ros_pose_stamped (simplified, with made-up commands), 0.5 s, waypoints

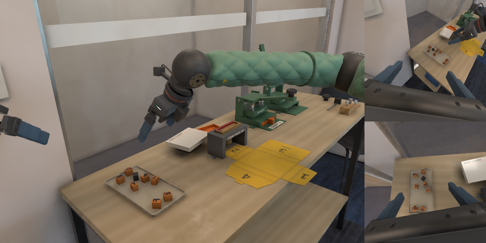R 737 47 186, 51 24 -83, 44 -90 0, 110. L 614 365 300, 59 -50 -63, -67 -74 -4, 110. Camera 99 313 478, 82 -44 -37, -49 -87 -4
right_pose: {position: {x: 0.7374, y: 0.0469, z: 0.1856}, orientation: {x: -0.931, y: -0.216, z: -0.288, w: 0.064}}
right_gripper: {position: 0.1100}
left_pose: {position: {x: 0.6143, y: 0.3649, z: 0.2997}, orientation: {x: 0.840, y: -0.334, z: 0.405, w: 0.137}}
left_gripper: {position: 0.1100}

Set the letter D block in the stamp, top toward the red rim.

right_pose: {position: {x: 0.8019, y: 0.0855, z: 0.1338}, orientation: {x: -0.935, y: -0.119, z: -0.332, w: 0.039}}
right_gripper: {position: 0.0358}
left_pose: {position: {x: 0.6147, y: 0.3651, z: 0.2994}, orientation: {x: 0.840, y: -0.334, z: 0.406, w: 0.136}}
